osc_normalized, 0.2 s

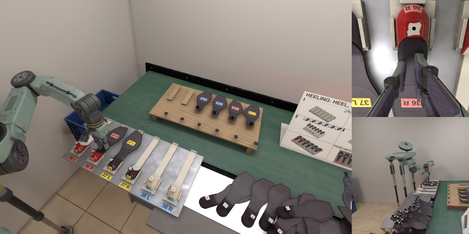R 525 -49 74, 0 0 -100, -30 95 0, 12. Base. Camera 353 -629 783, 54 46 -70, 68 -74 3

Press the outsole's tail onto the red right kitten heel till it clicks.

[0.001, 0.002, -0.047, 0.000, 0.000, 0.000, 0.79, 0.000, 0.000, 0.000]
